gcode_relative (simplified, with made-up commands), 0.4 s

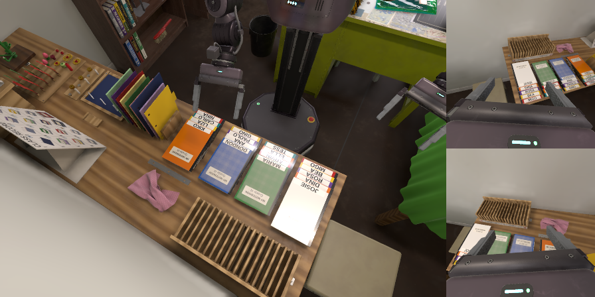R 587 -121 366, 78 11 -62, 14 -99 1, 110. L 473 356 364, 70 -35 -62, -44 -90 1, 110. Base. Camera 929 99 950, -37 -23 -90, -40 92 -8

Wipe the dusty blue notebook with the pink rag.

T1 G91 G1 X0.1 Y-0.4 Z-39.8
T2 G91 G1 X-0.4 Y0.2 Z-40.4
